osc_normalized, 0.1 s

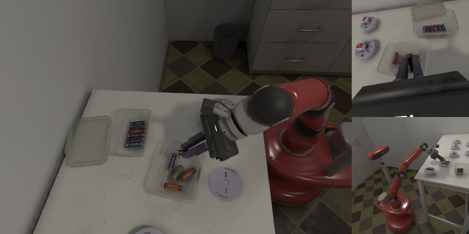R 583 350 1019, 74 19 -65, 25 -97 0, 13. Camera 550 576 1519, 12 -54 -83, -99 -11 -7

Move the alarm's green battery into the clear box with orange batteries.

[0.004, 0.003, -0.039, -0.010, 0.039, -0.028, 1.00]
